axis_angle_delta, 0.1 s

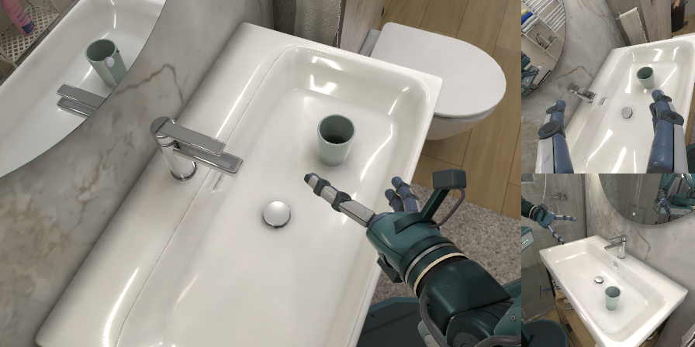R 317 190 347, 90 5 -43, -19 -85 -49, 106, tips 0 -64 122, 10 62 123, -10 62 123. Camera 147 346 798, 45 -10 -89, -34 -94 -7

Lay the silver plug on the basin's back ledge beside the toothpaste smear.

position: -0.6 -2.8 -5.2; rotation: 0.56 0.44 -0.70 30.4; thumb: 0.0 0.0 0.0; index: 0.0 0.0 0.0; middle: 0.0 0.0 0.0
